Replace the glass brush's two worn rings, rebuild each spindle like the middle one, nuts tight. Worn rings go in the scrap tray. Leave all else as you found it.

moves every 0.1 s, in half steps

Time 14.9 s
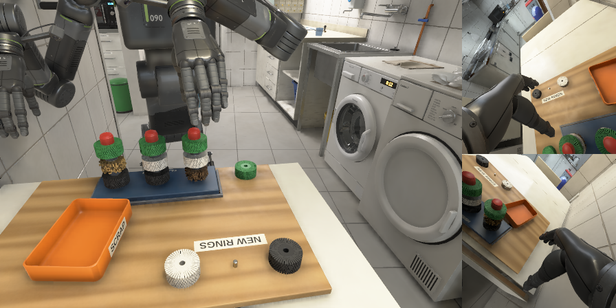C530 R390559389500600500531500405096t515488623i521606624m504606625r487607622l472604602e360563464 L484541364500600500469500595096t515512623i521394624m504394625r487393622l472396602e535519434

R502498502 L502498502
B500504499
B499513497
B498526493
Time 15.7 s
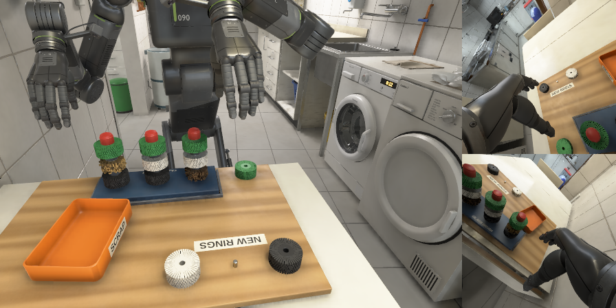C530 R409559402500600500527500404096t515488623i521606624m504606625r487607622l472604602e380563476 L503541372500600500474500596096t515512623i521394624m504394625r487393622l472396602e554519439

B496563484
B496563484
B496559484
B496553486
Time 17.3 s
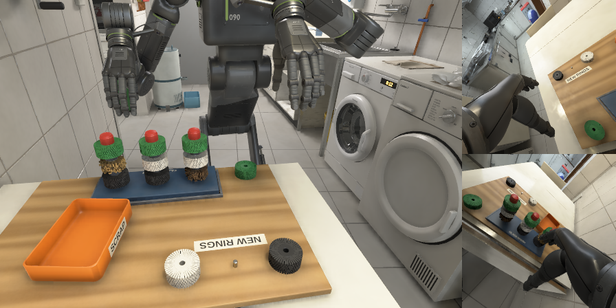C530 R439559418500600500520500402096t515488623i521606624m504606625r487607622l472604602e418563496 L530541382500600500480500598096t515512623i521394624m504394625r487393622l472396602e588519446

hold
hold
hold
R502496501e496506493 L502496501e499504496
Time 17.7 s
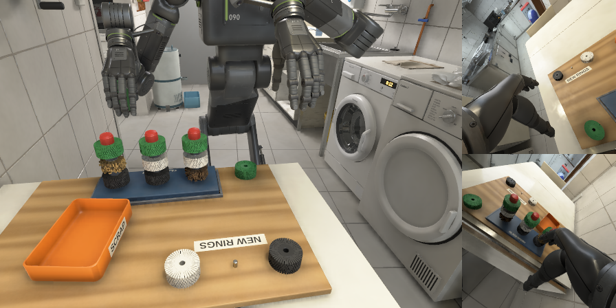C530 R439559418500600500520500402096t515488623i521606624m504606625r487607622l472604602e418563496 L530541382500600500480500598096t515512623i521394624m504394625r487393622l472396602e588519446

Re494512483 Le499508494
Re490518476 Le498512490
R502494500e488522470 Le497514488
Re487524464 L502496501e497518486
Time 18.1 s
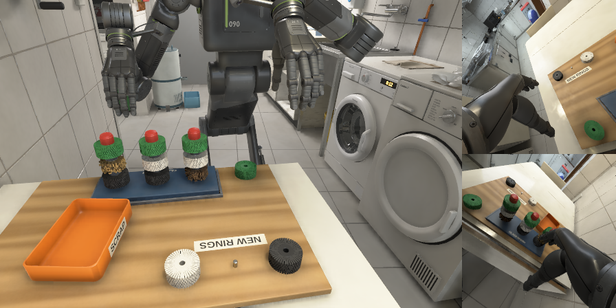C530 R439559418500600500520500402096t515488623i521606624m504606625r487607622l472604602e416566492 L530541382500600500480500598096t515512623i521394624m504394625r487393622l472396602e588522445

Re486526460 Le496520484
Re483526459 Le496522484
Re483526457 Le496520483
Re484524454 Le496520483
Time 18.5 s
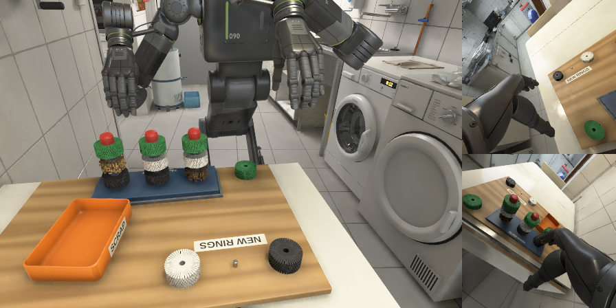C530 R439559418500600500520500402096t515488623i521606624m504606625r487607622l472604602e413572484 L530541382500600500480500598096t515512623i521394624m504394625r487393622l472396602e588526442

R500498502e485522458 L500498502e496520483
Re482514469 Le495516487
R502498501e477504481 Le495512489
R502498501e479500489 L502498501
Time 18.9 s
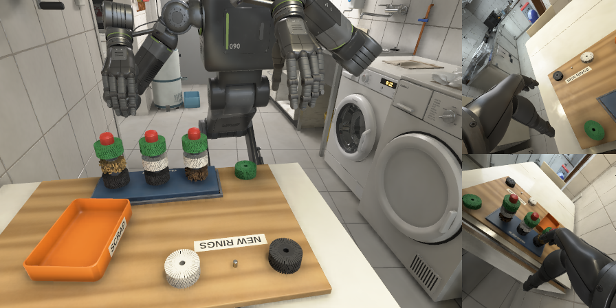C530 R439559418500600500520500402096t515488623i521606624m504606625r487607622l472604602e409575477 L530541382500600500480500598096t515512623i521394624m504394625r487393622l472396602e587530439

R502500501e489500497
hold
hold
hold
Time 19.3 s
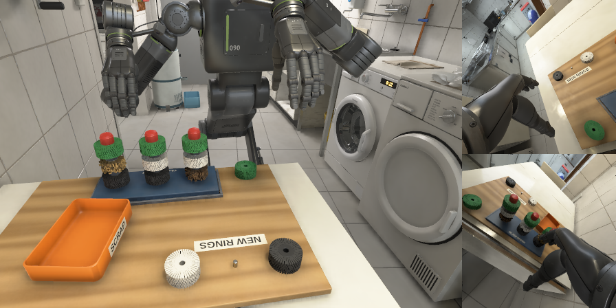C530 R439559418500600500520500402096t515488623i521606624m504606625r487607622l472604602e408574476 L530541382500600500480500598096t515512623i521394624m504394625r487393622l472396602e587530438

hold
hold
L521500509e524494504
L542500520e552486512
L570498532e584474522
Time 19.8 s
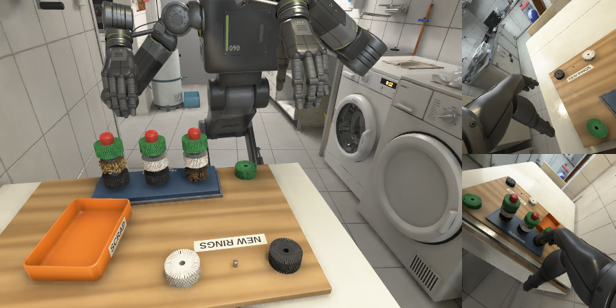C530 R438559418500600500520500402096t515488623i521606624m504606625r487607622l472604602e408575476 L534541384500600500480500598096t515512623i521394624m504394625r487393622l472396602e592529439

L590498539e608462537
L604498546e616458551
L605498548e606476560
L607498549e595498567
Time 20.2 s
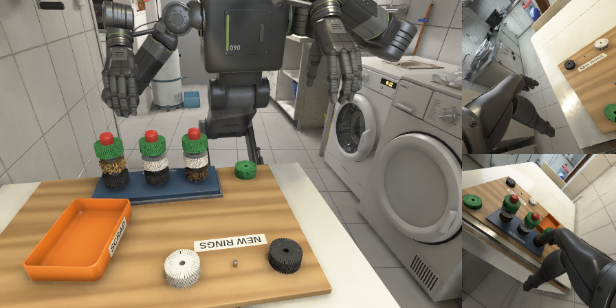C530 R439559418500600500520500402096t515488623i521606624m504606625r487607622l472604602e408574476 L554541393500600500480500598096t515512623i521394624m504394625r487393622l472396602e615522449

L605500548e586508571
L600500545e576506574
L595498540
L571498529
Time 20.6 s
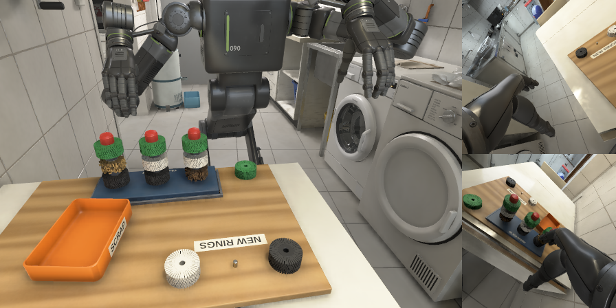C530 R439559418500600500520500402096t515488623i521606624m504606625r487607622l472604602e408575476 L575541402500600500480500598096t515512623i521394624m504394625r487393622l472396602e632524465

L547500521
L521498511
L507498502
hold
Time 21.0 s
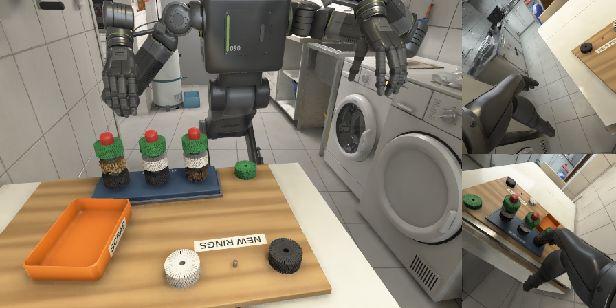C530 R439559418500600500520500402096t515488623i521606624m504606625r487607622l472604602e408575476 L581541405500600500480500598096t515512623i521394624m504394625r487393622l472396602e636524470

hold
hold
R502498501
R506498499501500498500
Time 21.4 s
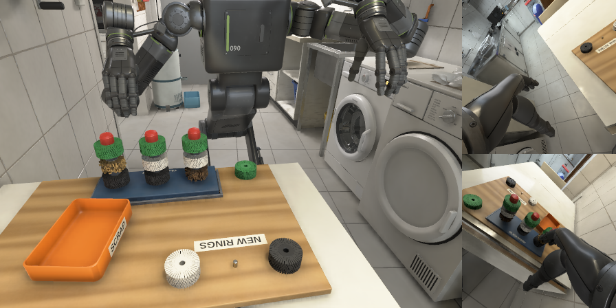C530 R439559418500600500520500402096t515488623i521606624m504606625r487607622l472604602e408575476 L581541404500600500480500598096t515512623i521394624m504394625r487393622l472396602e636524470

R513496495501500496500
R518496491503498495500
R526496487504498493500
R532496486504498491500
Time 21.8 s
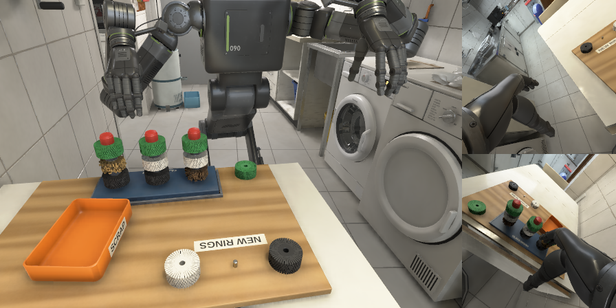C530 R443558416505600503521502402096t515488623i521606624m504606625r487607622l472604602e408574472 L581541404500600500480500598096t515512623i521394624m504394625r487393622l472396602e636524470

R537494484506498490500
R543494483508498490500e504488466
R547492482509498487500e505484464
R551490483509498487500e508484459
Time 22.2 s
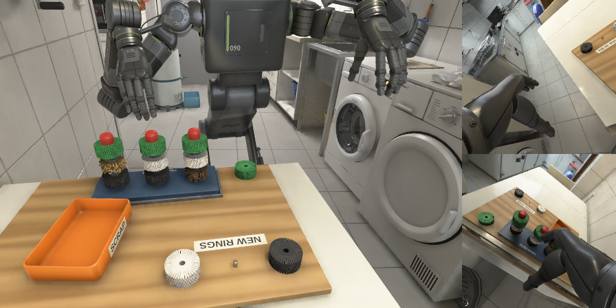C530 R453557413513599509523506403096t515488623i521606624m504606625r487607622l472604602e409572465 L581541404500600500480500598096t515512623i521394624m504394625r487393622l472396602e636524470

R555490482512498489500e511482452
R558490483514500490500e510478450
R560488483515502492500e510472448
R560488485517502494500e509468446
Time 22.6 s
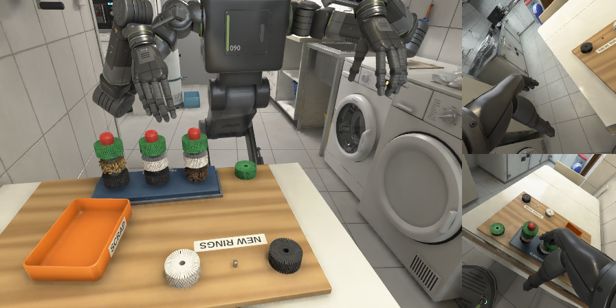C530 R466555409519596519523515404096t515488623i521606624m504606625r487607622l472604602e412567454 L581541404500600500480500598096t515512623i521394624m504394625r487393622l472396602e636524470

R559490487517504496500e511464446
R557490488518506499500e509460446
R553492489519510501500e510454448
R547492490518512506500e508450451
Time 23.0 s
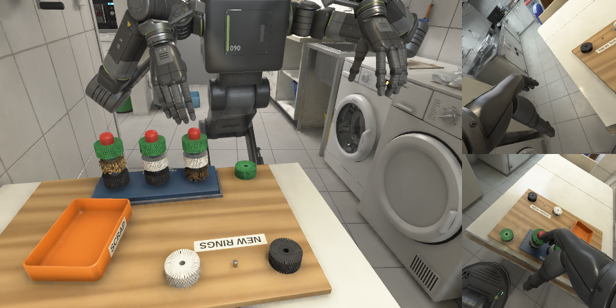C530 R477554407520593532518529406096t515488623i521606624m504606625r487607622l472604602e414558443 L581541404500600500480500598096t515512623i521394624m504394625r487393622l472396602e636524470

R543494491518516508500e509446452
R537496491517520510500e507440455
R528500489516524515500e504438460
R519502487515528517500e505434462
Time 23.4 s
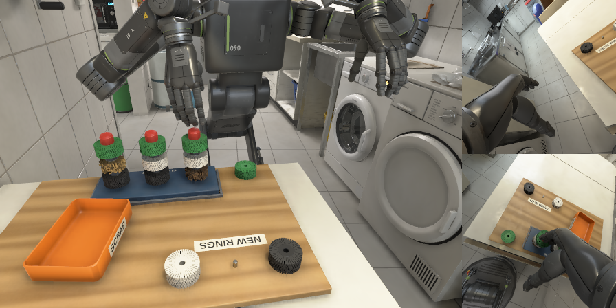C530 R484554404517590541500541409096t515488623i521606624m504606625r487607622l472604602e416546433 L581541404500600500480500598096t515512623i521394624m504394625r487393622l472396602e636524470

R510502483511532520500e502432468
R501502479509536520500e501430473
R490502478507540521500e500430477
R481504474505542521500m499505500e499430482
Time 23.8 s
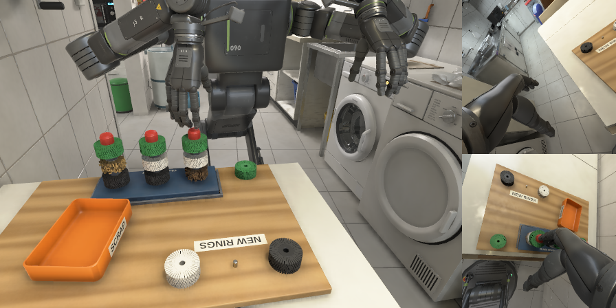C530 R484554400515590542470544416096t515488623i522603625m504604626r487607622l472604602e416531427 L581541405500600500480500598096t515512623i521394624m504394625r487393622l472396602e636524470

R468506471504546524500m499506499e497430488
R460502471501548522500i499503499m500502500e495430495
R455496470498550523500m500499500e495432497
R450490471493550522500i500501500e494432501
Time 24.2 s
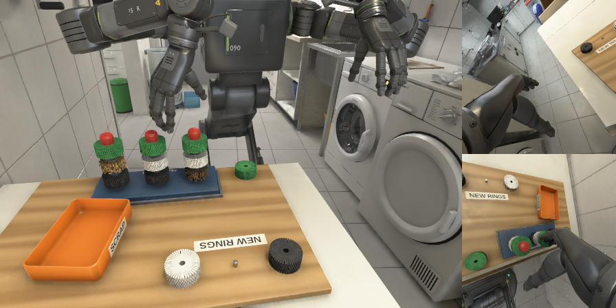C530 R476555393514592537435537433096t515488623i521606624m504607625r487607622l472604602e415516425 L581541404500600500480500598096t515512623i521394624m504394625r487393622l472396602e636524470

R443488471491550521500e497440503
R439484470491552521500i500499500e494440508
R435482473490550519500e494444510
R432478476488548517500e493448512
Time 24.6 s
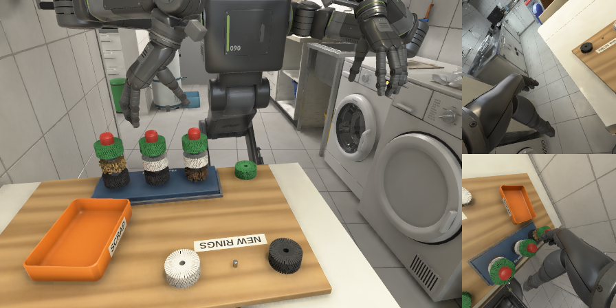C530 R462552386512596526411522460096t515488623i521605624m504606625r487607622l472604602e414504427 L581541404500600500480500598096t515512623i521394624m504394625r487393622l472396602e636524470

R431478480486546518500e491452515 Le500502500
R434476482485544516500e492456517
R436474485487542514500e494458516
R437476489487540514500e492466517
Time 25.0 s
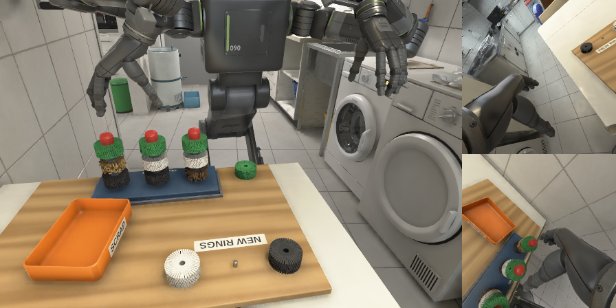C530 R448547382508599513401509490096t515488623i521605624m504606625r487607622l472604602e412494430 L581541404500600500480500598096t515512623i521394624m504394625r487393622l472396602e636524470

R442476492486534512500e492470517
R449478494488532509500e495472514
R456480497490528509500e497478511
R463480499492522508500e497480511
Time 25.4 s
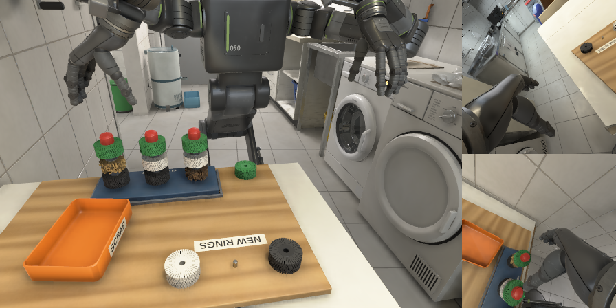C530 R437543380503600503401502511096t515488623i521605624m504606625r487607622l472604602e410488433 L581541404500600500480500598096t515512623i521394624m504394625r487393622l472396602e636524470

R469484502493518506500e496486509
R476488502495514503500e498488507
R484492502497510503500
R492494502
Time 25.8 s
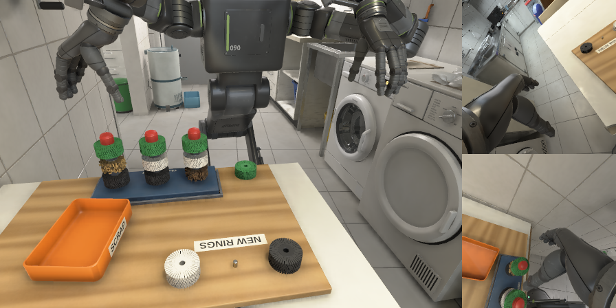C530 R432541379500600500402500521096t515488623i521605624m504606625r487607622l472604602e409486435 L581541404500600500480500598096t515512623i521394624m504394625r487393622l472396602e636524470

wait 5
R501496504
hold
R501496504
hold
hold
hold
Ri501500500m501500500r500495501
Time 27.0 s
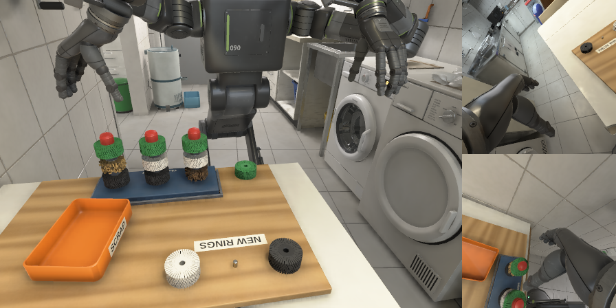C530 R432541380500600500402500521096t515488623i521605624m504606625r487607622l472604602e409486435 L581541404500600500480500598096t515512623i521394624m504394625r487393622l472396602e636524470

Ri502500500r500472499l501485506
Rm502500500r501440477l505454502
Ri502501500m502500500r502442452l507437477
Rr505467448l506454454
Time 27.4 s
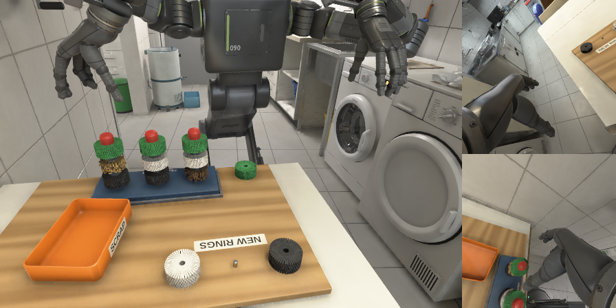C530 R432541380500600500402500521096t515488623i523606624m506606625r488547599l474556603e409486435 L581541404500600500480500598096t515512623i521394624m504394625r487393622l472396602e636524470

Rr502492472l504483460
Rr500500489l501499481
Rr500501496l500501494
R502504501t500504501i500491501m500495500l500500496
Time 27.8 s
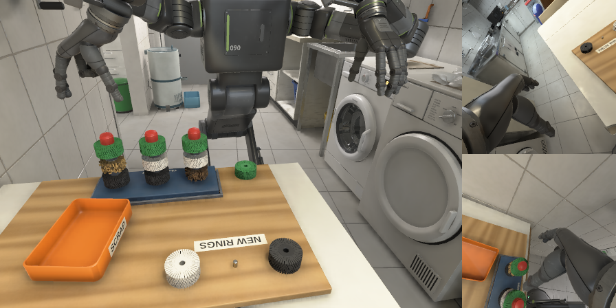C530 R432541380500600500402500521096t515488623i524606624m506606625r490540568l478539563e409486435 L581541404500600500480500598096t515512623i521394624m504394625r487393622l472396602e636524470

R503518503t500510502i500486502m500490500
R504538507t500511501i500485501m500488500
R507558511t500513500i500488500m500488500
R507568511t500510500i500490500m500488500l501500500
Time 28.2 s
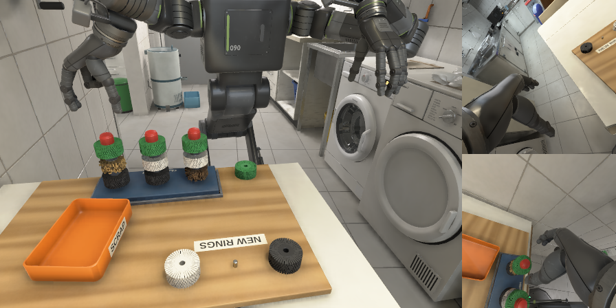C530 R433549381500600500402500521076t515500625i524589626m506594625r490541566l478539560e409489434 L581541404500600500480500598096t515512623i521394624m504394625r487393622l472396602e636524470

R504564507t500511500i500489500m500488500e502520491
R501554506t500512500i500489500m500488500
R503540503t500511500i500495500m500489500
R501528504t500508500i500496500m500495500
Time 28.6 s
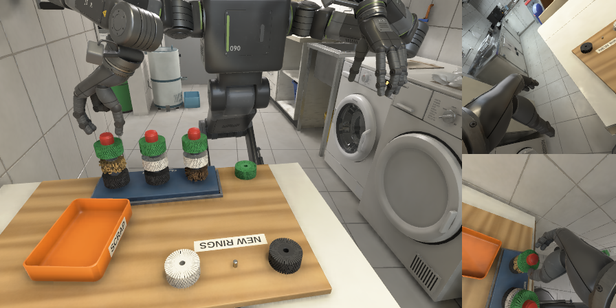C530 R434560381500600500402500520051t515513625i524577626m506580626r490541566l479539560e409493433 L581541404500600500480500598096t515512623i521394624m504394625r487393622l472396602e636524470

R500512502t500503500m500496500
hold
Rt501513498i499492499m500492498r500500498l500500498
R500496502t500501500i500500499m500500499r500499500l500500499
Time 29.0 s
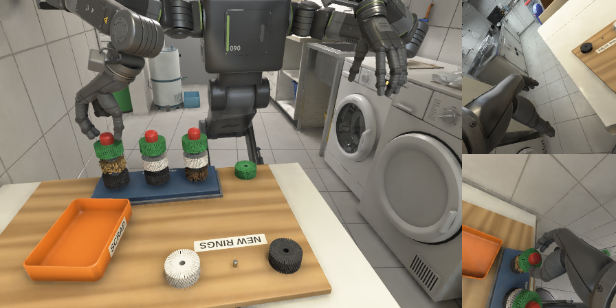C530 R434563381500600500402500521038t515520624i524573625m506573625r490541566l479539560e409494432 L581541404500600500480500598096t515512623i521394624m504394625r487393622l472396602e636524470

Ri500501500m500502500
Rr500500501l500500501
hold
hold
hold
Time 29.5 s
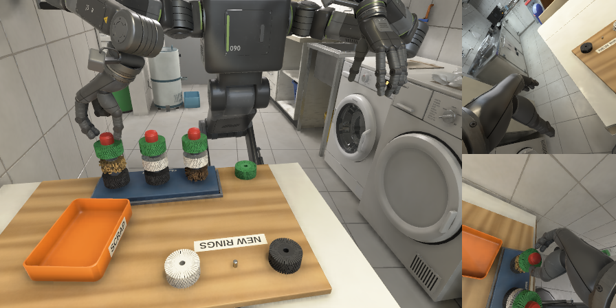C530 R434563381500600500402500521041t515519625i524574625m506575625r490540566l479539560e409494432 L581541404500600500480500598096t515512623i521394624m504394625r487393622l472396602e636524470

R500502502
R499506502
R498508500
R500506502
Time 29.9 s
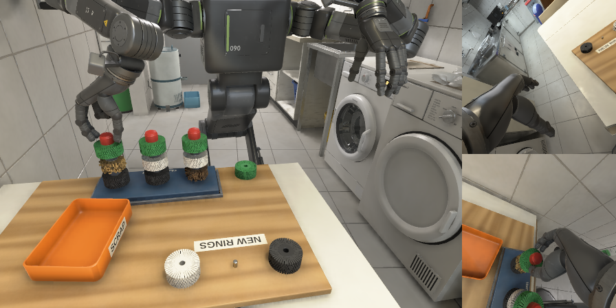C530 R434564381500600500402500521041t515519625i524574625m506575625r490540566l479539560e409494432 L581541404500600500480500598096t515512623i521394624m504394625r487393622l472396602e636524470

R500506502
R500508502
R500508502
R500498502
Rm500500501
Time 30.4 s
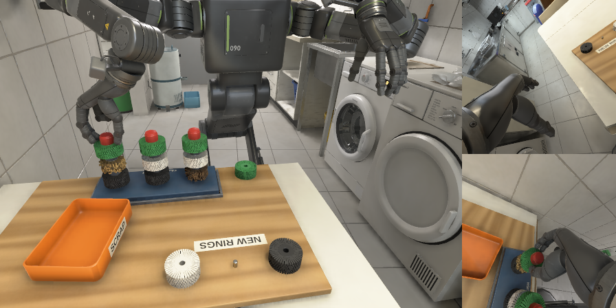C530 R434565381500600500402500521041t515519625i524574625m506575625r490540566l479539560e409495432 L581541404500600500480500598096t515512623i521394624m504394625r487393622l472396602e636524470

hold
hold
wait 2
R501494504t500502500i500499500m500499500
R501492506t500505500i500498500m500498500
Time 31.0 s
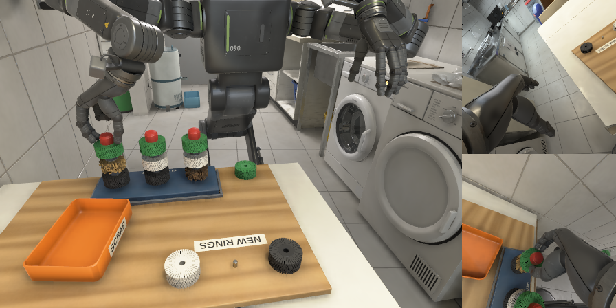C530 R434565381500600500402500521041t515519625i524574625m506575625r490540566l479539560e409495432 L581541404500600500480500598096t515512623i521394624m504394625r487393622l472396602e636524470

R501492506t500502500i500499500m500499500
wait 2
Rt500499500
Rt500503500i500497500m500497500
R500498502500496500500t500509500i500491500m500492500
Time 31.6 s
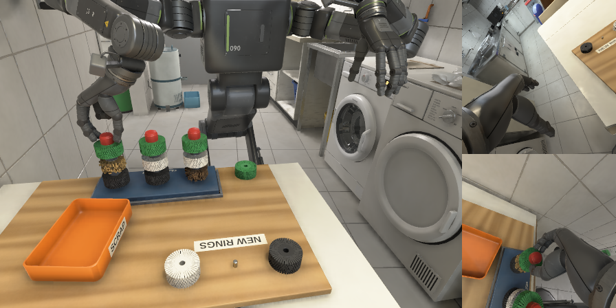C530 R434564382500600500402500520035t515522625i524571625m506572625r490540566l479539560e409495432 L581541404500600500480500598096t515512623i521394624m504394625r487393622l472396602e636524470

R500498502499492502500t500512500i500488500m500488500
R500498502499488502500t500504499i500498499m500498499
R500498502500486500500t501509497i499499499m500499498r500500498l500500498
R499498502500476500500t501518494i499495497m500496497r500500497l501500497
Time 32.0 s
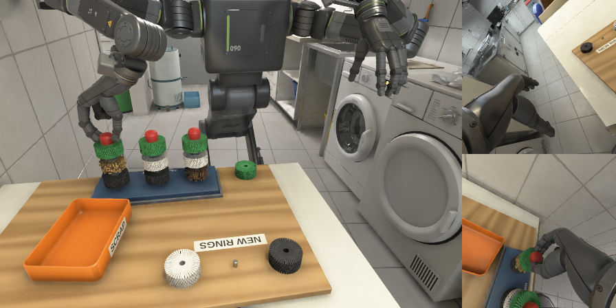C530 R434565382499600500401500513024t516527624i523566625m506566624r490540566l479539559e408495433 L581541404500600500480500598096t515512623i521394624m504394625r487393622l472396602e636524470

R499496502500462500500t502523492i499491497m500492497r500500497
R497496503500430500500r500500497l501501497
R497496503500400500500t501522493i499490498m500492498r500500497
R497496503500384500500t500522493r500500497l500500498
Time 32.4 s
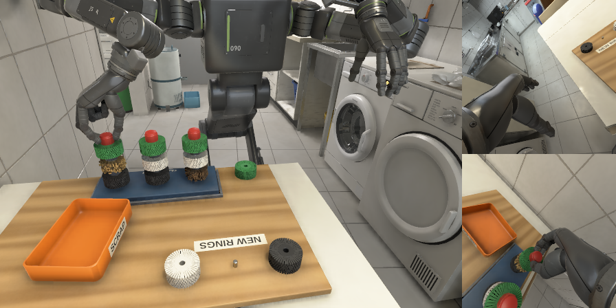C530 R434565382500600500410500456020t517529624i524564625m506564624r490540561l479540555e400496440 L581541404500600500480500598096t515512623i521394624m504394625r487393622l472396602e636524470

R499498502500382500500r500500497l500500498e421552588
R499498502500382500500t499522492l500500498
R499498502500384500500i498490497r500501497l500501498
R499498502498392500500
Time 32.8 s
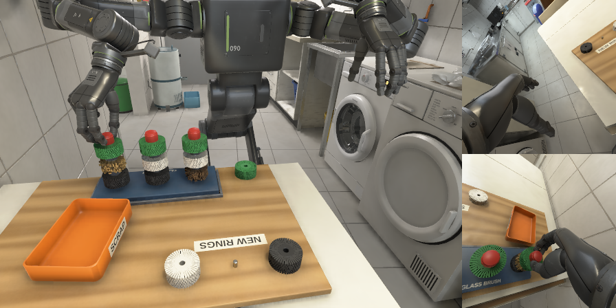C530 R434564382499600501472501404019t517530624i524565625m506564624r490540558l479540553e386506459 L581541404500600500480500598096t515512623i521394624m504394625r487393622l472396602e636524470

R499498502498400499500
R499498502500408498500r499501499l500501499
R498498500500414500500
R498498500500418500500
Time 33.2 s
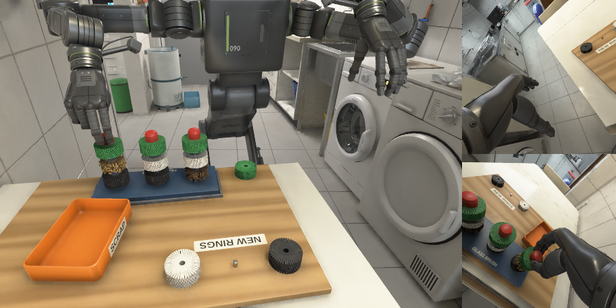C530 R434564382499600500536501407019t517530624i524565625m506565624r490541557l478541552e381512469 L581541404500600500480500598096t515512623i521394624m504394625r487393622l472396602e636524470

R499498502500418500500t499520493m499491496r500501499l500501499
R500498502500418500500
R500498500500418500500
R498496500500412500500
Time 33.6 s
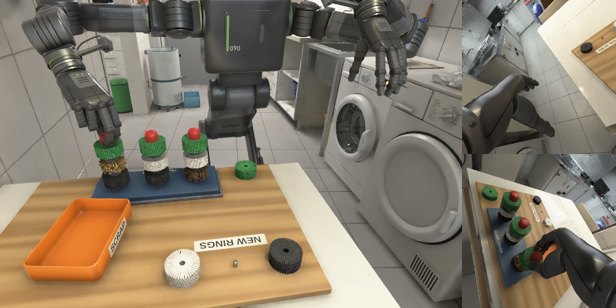C530 R434564382499600500582501443019t516531624i523565625m505565624r490542556l478542551e382511465 L581541404500600500480500598096t515512623i521394624m504394625r487393622l472396602e636524470

R499496502500404500500
R500498502502396500500
R500498502502388500500
R500498502502382500500
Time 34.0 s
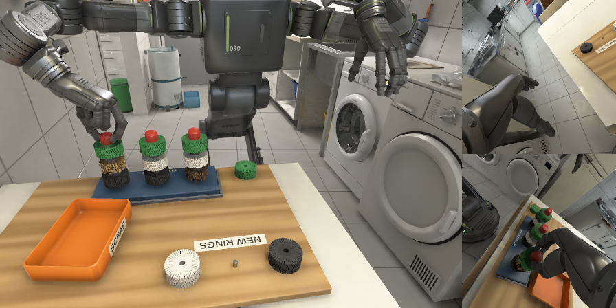C530 R434564382499600500600501506019t515531624i523565625m505565624r490542556l478542551e390508450 L581541404500600500480500598096t515512623i521394624m504394625r487393622l472396602e636524470

R500498502500382500500e572492408
R501496504500402500500
R501496504500444502500
R501496504500482502500
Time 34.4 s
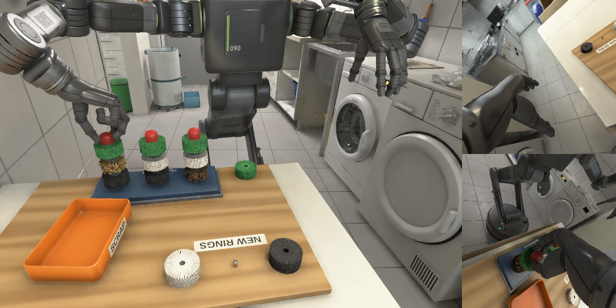C530 R434564382500600500575500566019t515530624i523564625m505565624r490542556l478542551e402507436 L581541404500600500480500598096t515512623i521394624m504394625r487393622l472396602e636524470

hold
hold
R501496504500506500500t501512496i499494498m501494498
R501498504500520500500t500502500i500499500m500499500
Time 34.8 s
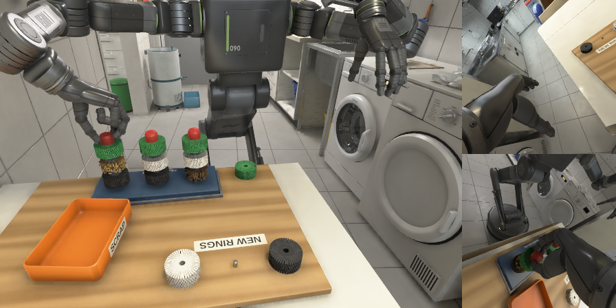C530 R434564382500600500576500565020t514529624i523564625m506565624r490542556l478542551e402507436 L581541404500600500480500598096t515512623i521394624m504394625r487393622l472396602e636524470

R501498504499558502500t500499500i500501500m500501500
R500498502499598502500t501499500i500502500m499502500e439500571
R500496502498620500500t501499500i500503500m500502500
R500496502498624499500t501498500i500503500m500502500
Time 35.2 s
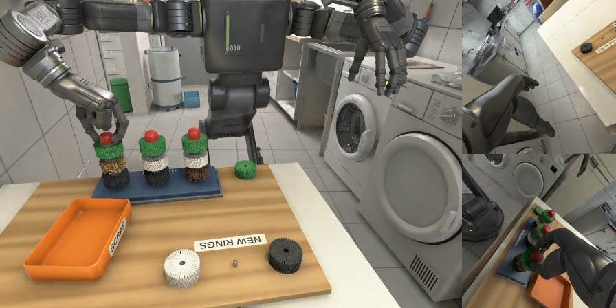C530 R434565382498600500600502501025t514528624i523567625m505568625r490542556l478542551e391508449 L581541404500600500480500598096t515512623i521394624m504394625r487393622l472396602e636524470

R502496501498614499500t500493500i500506500m500506500r500499502l500499502
R502496500497604497500i500506500m501508500r500499504
R504496499497594497500t501495500i500504500l501498505
R504494501498588499500m501501500r500499506l501497504
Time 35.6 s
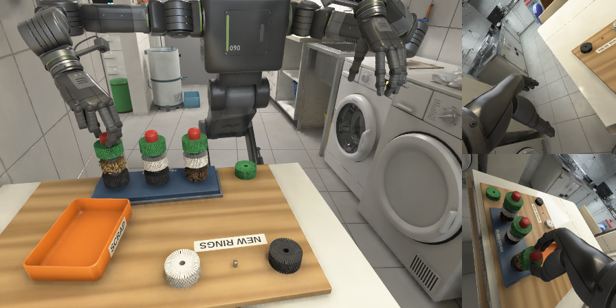C530 R434565382499600500575501434039t515521624i524573625m506576625r490541560l478540555e383511465 L581541404500600500480500598096t515512623i521394624m504394625r487393622l472396602e636524470

R505496503498584500500m500498500l501498505
R502496501500582500500r500499505l500499504
R502498501500582498500r500500502
R502498501498582499500r500500502
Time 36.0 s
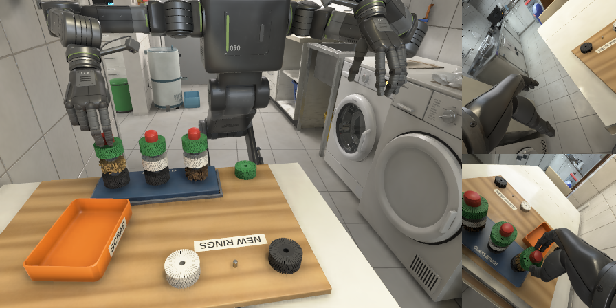C530 R434564382500600500525500403038t515520624i524573625m506574625r490540565l478539559e381512469 L581541404500600500480500598096t515512623i521394624m504394625r487393622l472396602e636524470

R502498500498588500500e509488469
R502496500500596500500
R502496500500602500500e529472429
R500498500500612500500
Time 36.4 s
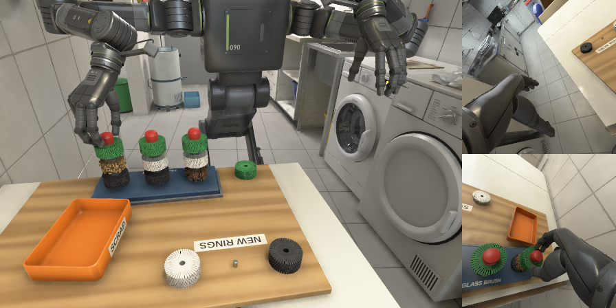C530 R434564382500600500457500410038t515520624i524573625m506574625r490540566l478539559e385509460 L581541404500600500480500598096t515512623i521394624m504394625r487393622l472396602e636524470

R500496498500620502500e559466399
R502498500500624502500
R502496500500624502500e576476407
R503498503502624500500e573480422
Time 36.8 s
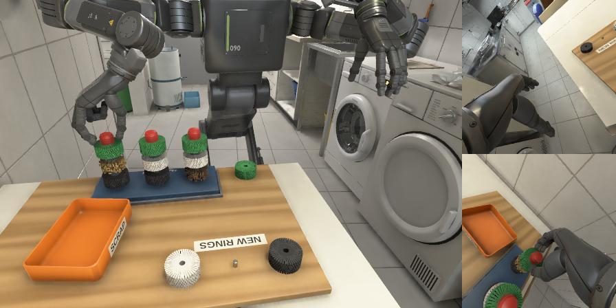C530 R434564381500600499403500476038t515520624i524573625m506574625r490540566l478539559e398504441 L581541404500600500480500598096t515512623i521394624m504394625r487393622l472396602e636524470

R501498504502618500500e570472435
R501496504502574501500
R500494502500528502500
hold
